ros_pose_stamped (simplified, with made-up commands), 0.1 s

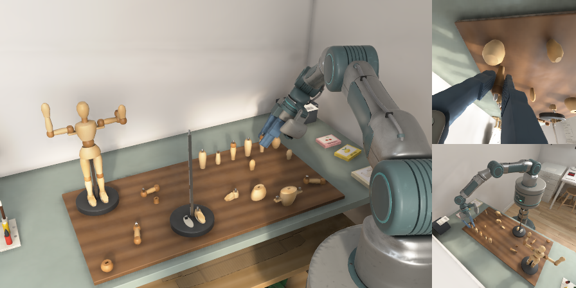R 773 -4 53, 6 54 -84, -99 12 0, 18. Camera -488 466 844, 83 -20 -51, -23 -97 0
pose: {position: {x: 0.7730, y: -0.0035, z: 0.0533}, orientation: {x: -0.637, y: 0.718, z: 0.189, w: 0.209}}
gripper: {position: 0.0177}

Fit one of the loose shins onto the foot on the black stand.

pose: {position: {x: 0.7731, y: -0.0036, z: 0.0543}, orientation: {x: -0.638, y: 0.717, z: 0.187, w: 0.210}}
gripper: {position: 0.0134}
